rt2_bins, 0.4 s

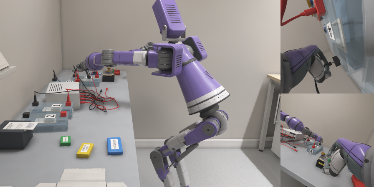R 600 -263 152, 11 55 -83, 66 58 48, 10, tips 17 29 107, 18 65 108, 7 44 74, -10 40 66. L 837 115 105, 91 26 -32, -27 96 1, 0, tips 18 -36 105, 19 -57 107, 7 -45 63, -10 -42 56. Base. Camera -608 1590 518, 49 -83 -27, -85 -52 4

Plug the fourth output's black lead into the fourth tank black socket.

0 128 128 128 128 128 128 229 128 128 128 128 128 128 128 128 128 128 128 128 128 128 124 128 128 128 255 129 121 122 130 134 122 128 128 127 128 127 128 128 128 128
